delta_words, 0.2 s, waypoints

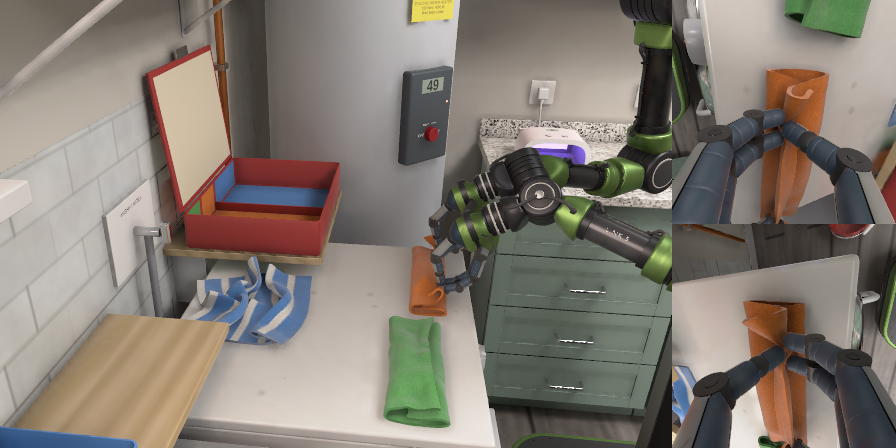R 238 578 1143, -39 92 5, 91 39 -12, 0, tips 0 -7 142, 12 8 145, -12 9 144. L 218 578 983, -39 92 5, -91 -39 12, 0, tips 0 7 143, 12 -8 145, -12 -7 145. Base. Camera 628, 0 42 91, 100 -1 0

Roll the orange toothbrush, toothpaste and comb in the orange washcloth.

R right 1 down 1t500509496i500492497m500493497 L right 1 down 2t500489495i500507497m500509497 B500500500
